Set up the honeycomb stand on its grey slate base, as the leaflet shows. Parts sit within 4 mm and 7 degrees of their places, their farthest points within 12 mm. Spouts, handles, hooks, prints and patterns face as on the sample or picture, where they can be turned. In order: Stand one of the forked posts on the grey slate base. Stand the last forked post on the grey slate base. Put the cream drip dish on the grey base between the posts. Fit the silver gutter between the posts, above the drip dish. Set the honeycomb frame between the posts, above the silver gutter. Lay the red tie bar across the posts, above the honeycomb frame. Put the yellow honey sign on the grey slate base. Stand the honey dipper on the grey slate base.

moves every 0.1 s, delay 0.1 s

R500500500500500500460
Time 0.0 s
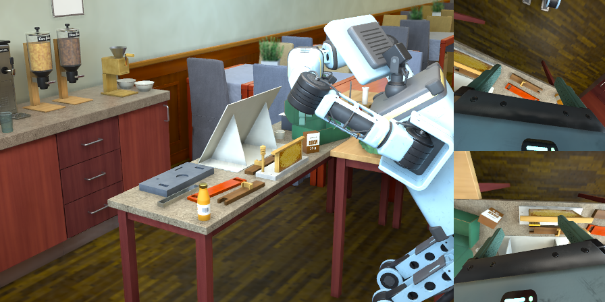C518 R583644817501600500467500406109e659582828 L568627726500600500467500406110e558587650

R499500499500502499460 L497502498501501502500
R498500498499504496460 L492506496502503505500
R493501495497511494461 L481513489504505511500
R487503492496520492500 L468520480507507517500
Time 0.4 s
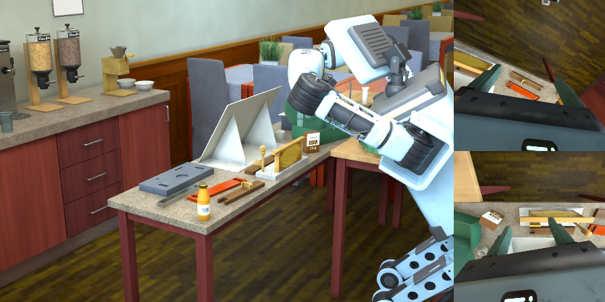C518 R581644816505600498459500409060e655581826 L564630724491600504463500407110e557588646

R483506488495526491500e469503492 L459521470510508522500
R480508484493529491500e469516499 L456517462512509525500
R479511483492530491500e471526504 L460508456512510524500
R479514484491530492500e474525503 L468498451511510521500
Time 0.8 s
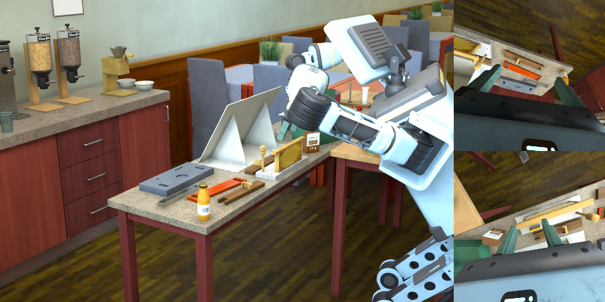C518 R572649809516597481422501438049e641587825 L544636706457586526449501414110e556596619

R477516484490530493500e478525503 L481488447509509516500
R475516484489529495500e481527504 L495480445507508510500
R473518486488529496500e485527504 L509475446503506504500
R470519489487530497500e487530505 L521474449498504498500e530512458
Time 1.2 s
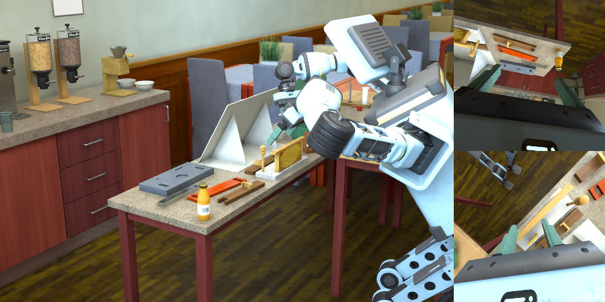C518 R562655803512592462404501472049e633598826 L543629685449577538440500420110e569604589

R466519491487530498500e489532505 L531473454495502493500e521509475
R463521494487530499500e490531504 L539475457492500489500e515502485
R460523496487530501500 L543477461490499487500e512493490
R457526499488530503500 L544479466490500486500e508489497
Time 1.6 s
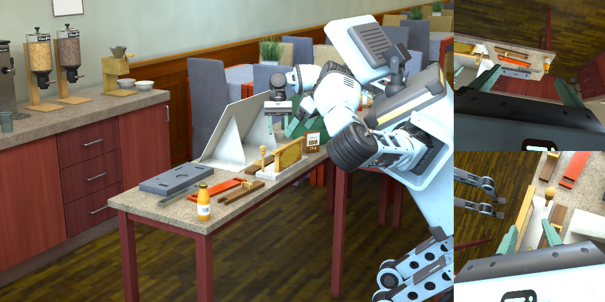C518 R544666800488581442403502522049e628611828 L561617664462588529439500421110e577605580

R458532502492529503500 L537484474491500488500e501492503
R463540505496527503500 L526490484493500491500e496495506
R475538505498520502500 L515495492495500494500e496496505
R488528503499511502500
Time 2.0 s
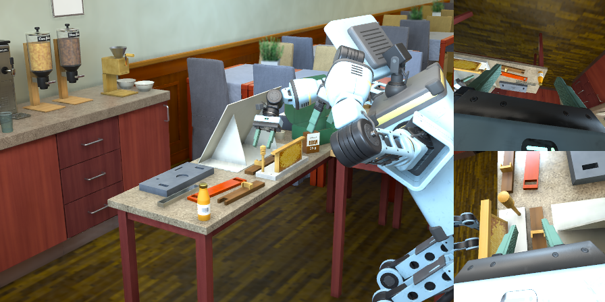C518 R532680801468577444415502552049e624620827 L570614658471593522439500421110e577603580

R496516501
R500506501501501500500
L500500500500500499500
hold
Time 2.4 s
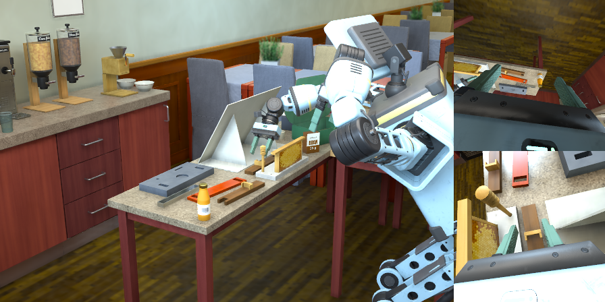C518 R531684802465577446417501555049e624621827 L570614657473594521439500421110e577603581

hold
R501506501
R502514504
R501522504501500501500
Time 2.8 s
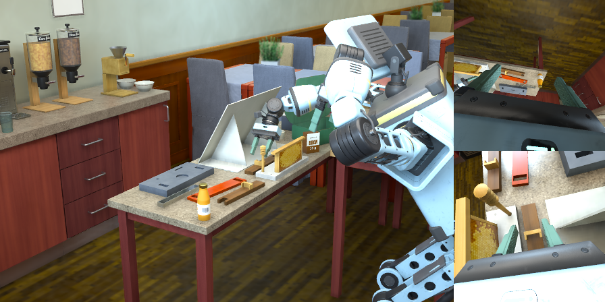C518 R531688803465577446417501555049e624623827 L570614657473594521439500421110e577603581

R499528500
R497526496
R497519496500500500481
R498511498500500500500
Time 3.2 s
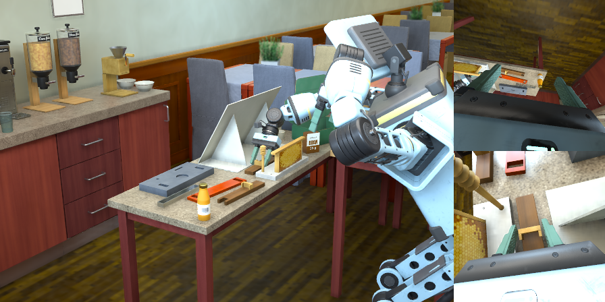C518 R530698802465577447417500555042e622628825 L570614657473594521439500421110e577603581

R499505498
hold
hold
R500498499
R500492499
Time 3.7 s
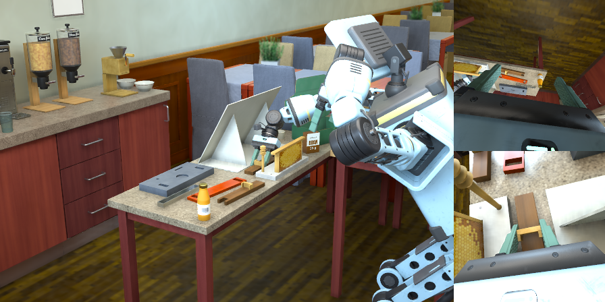C518 R530697801465577446417500555041e622629825 L570614657473594521439500421110e577603581

R500485500
R500482500
R500486500
R500494500
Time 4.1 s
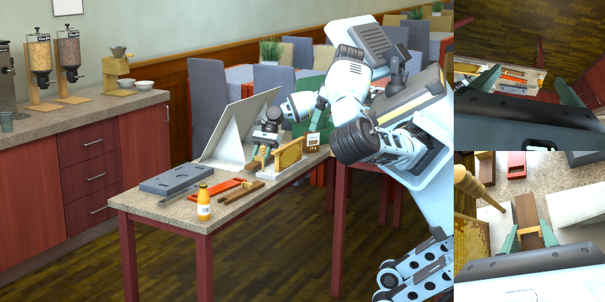C518 R530692801465577447417500555041e623625826 L570613657473594521439500421110e577603581

hold
hold
R500498500
R500492500
R501482501
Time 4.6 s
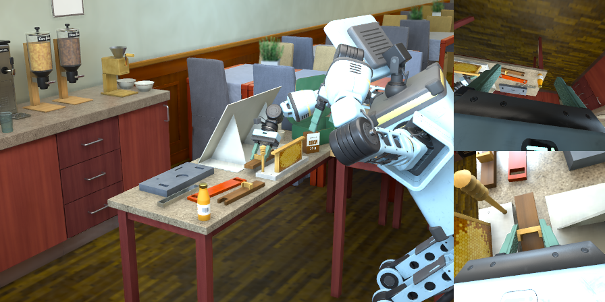C518 R530689801465577446417500555041e623624826 L570614657473594521439500421110e577603581

R502467502501500499500
R503454503501499499500
R505444503501498499500e509479504
R509441503502495499500e507479502
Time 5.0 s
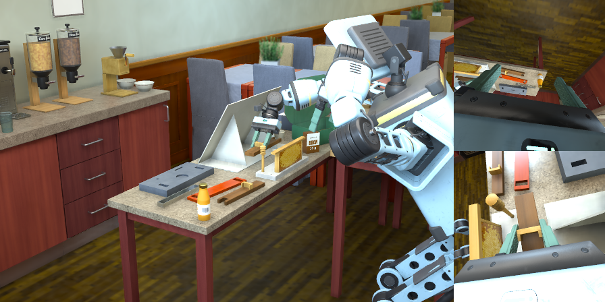C518 R531672802466578447416500554041e626616827 L570613657473594521439500421110e577603580

R516441502502487499500e504477498
R523445498503479499500e500478495
R528455494504474498500
R531467491506472498500
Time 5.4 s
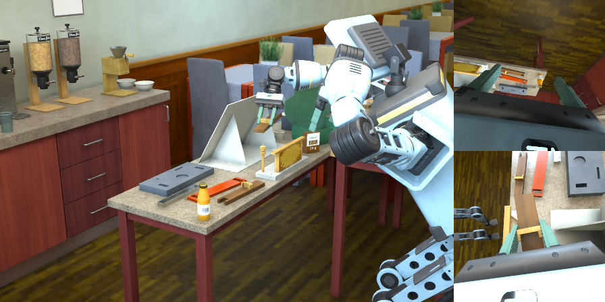C518 R540649802482581444404500530041e627606826 L570613657473594521439500421110e577603580

R532480488509471498500
R531489485512471499500
R529497484514472500500
R526502483514472502500
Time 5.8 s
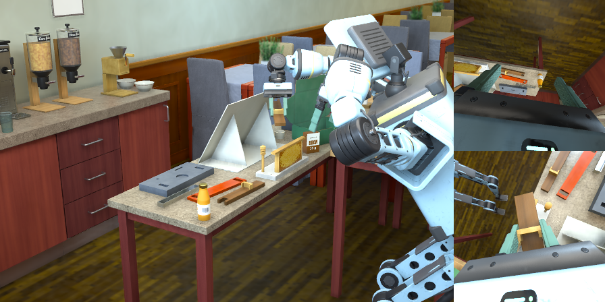C518 R553643796505589456401500488041e628600824 L570614657473594521439500421110e577603580

R523506482514472503500
R519507481514473505500
R515509481514473507500e502493498
R511510480513474508500e499495497
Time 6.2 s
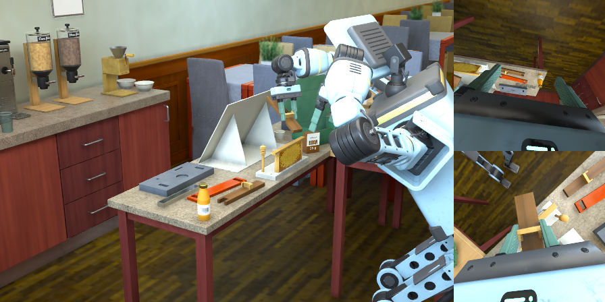C518 R563647787512598483417500444041e629595823 L570614657473594521439500421110e577603581

R506509480512474509500e498495496
R502508481511474510500
R498506484510475511500
R496504488508478510500
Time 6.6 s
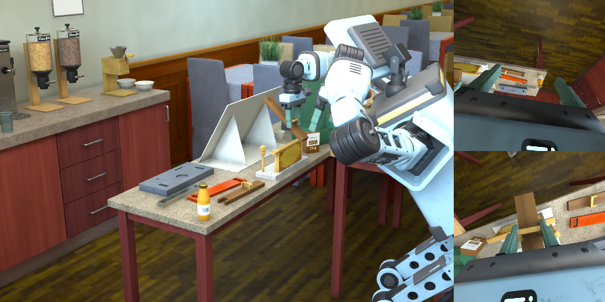C518 R563650780501600500441500419041e628593821 L570614657473594521439500421110e577603581

R496502493505484508500
R497500497503490505500
R499499499501495503500
R500499500
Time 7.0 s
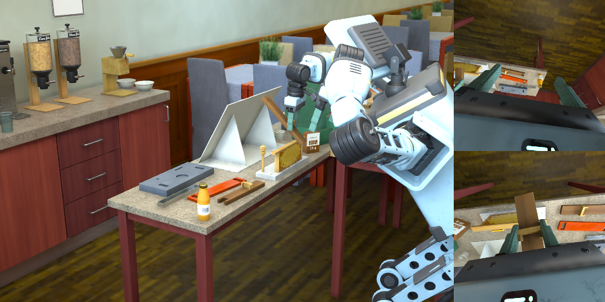C518 R562650778493600504456501410041e629592821 L570614657473594521439500421110e577603581

hold
hold
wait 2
B500502499
B500503498
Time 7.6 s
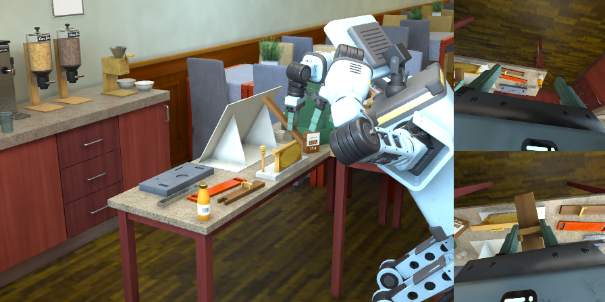C518 R562650778492600504456500410041e629592821 L570613657473594521439500421110e577603580

B501504497
B501505496
B501506495
B501507495
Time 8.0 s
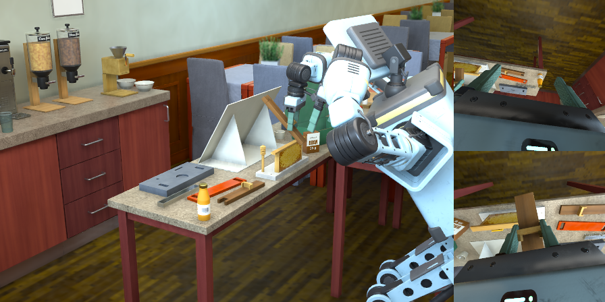C518 R562650778492600504455500411041e629592819 L569614657473594521438500422110e575603580

B502509494
B502510493
B502511492
B502512491
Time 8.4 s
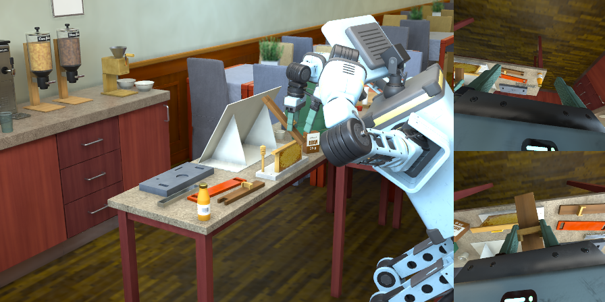C518 R562650776493600504453500412041e630592817 L566614655474594522436500423110e570603578

B502513491
B502514490
B502515489
B503516488
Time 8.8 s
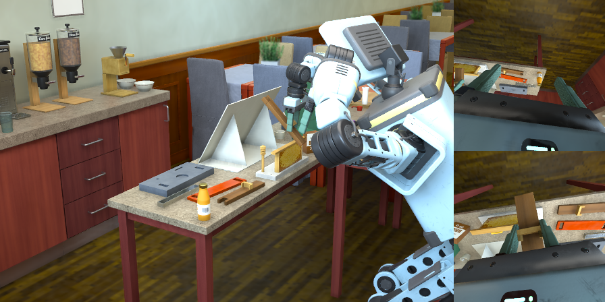C518 R561650774493600505450500413041e631592812 L562614653474594523434500425110e564603576

B503517488
B503518487
B503520486
B504521485
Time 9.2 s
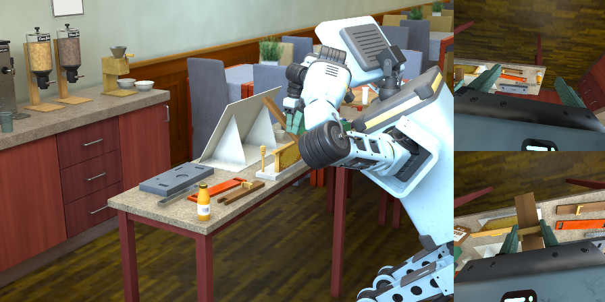C518 R561650771493600505447500415041e632592807 L557613650475594523431500428110e555603573

B504521484
B504522484
B504523483
B504525482
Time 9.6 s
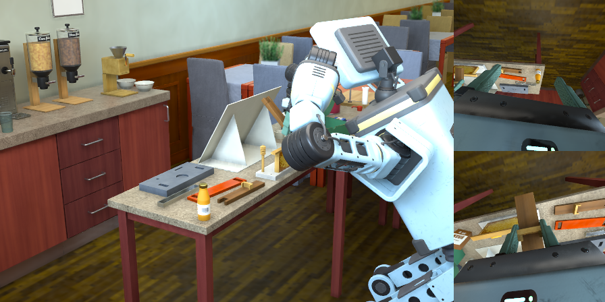C518 R560650768493600505443500418041e633592800 L550613647476594525427500431110e545603570

B504526482
B505526482
B505527481
B505528479
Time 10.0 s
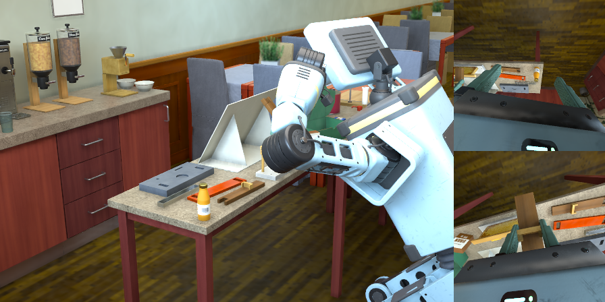C518 R558650764493600506437500422041e633592792 L540613644478594526423500436110e532603567

B505528479
B505529479
B505530478
B506531477
